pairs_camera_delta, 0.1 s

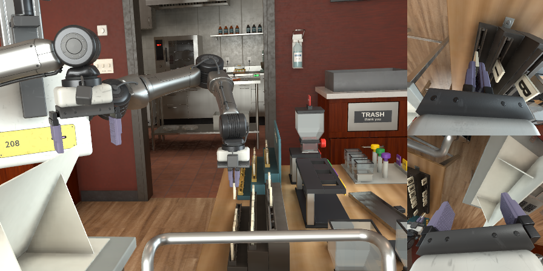R -215 11 777, 5 98 19, -88 13 -45, 94. L 93 141 1272, 4 98 19, 99 -2 -13, 5. Base. Camera 508, -5 -98 -19

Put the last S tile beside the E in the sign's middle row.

R: position x=+0 y=+0 z=+0 | L: position x=+20 y=-18 z=+52 rotation rx=+0.1 ry=+0.0 rz=+0.0 grip=-5 | base forward=+0 left=+0 turn_left=+0.0
